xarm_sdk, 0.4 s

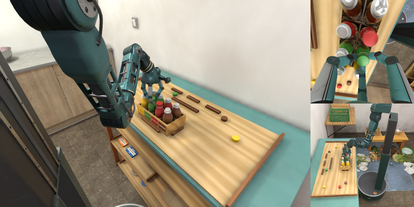R 337 289 140, -1 -1 -100, -100 -3 1, 28, tips 0 -22 152, 22 13 153, -17 10 151. Base. Camera 102 -350 577, 30 77 -57, 92 -39 -4
arm.set_servo_cartesian([336.7, 288.8, 140.4, 179.5, -0.3, -88.3])
arm.set_gripper_position(162)
arm.move_thumb(0.0, -21.6, 152.1)
arm.move_index(22.1, 12.8, 152.8)
arm.move_middle(-17.2, 9.9, 151.5)
base.move(0.0, 0.0, 0.0)

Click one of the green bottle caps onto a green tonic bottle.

arm.set_servo_cartesian([336.8, 288.5, 138.3, 179.4, -0.4, -88.2])
arm.set_gripper_position(219)
arm.move_thumb(0.0, -28.5, 152.3)
arm.move_index(27.2, 15.4, 152.9)
arm.move_middle(-24.2, 13.5, 151.5)
